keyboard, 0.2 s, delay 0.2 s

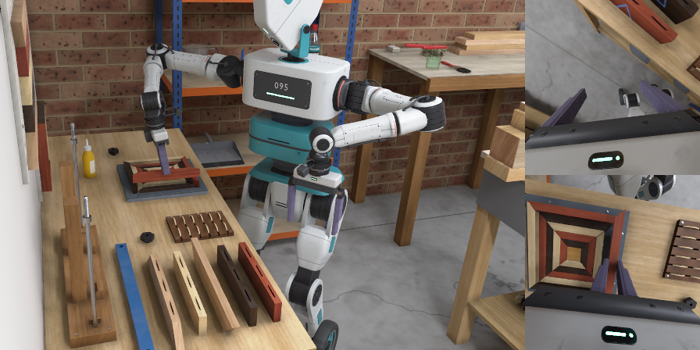R -294 857 1865, 16 98 6, 34 0 -94, 19. L 192 819 1464, 0 100 0, -88 0 47, 128. Base. Camera 957, 2 42 91, 100 -6 0

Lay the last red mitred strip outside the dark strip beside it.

R> f20 s1 x19
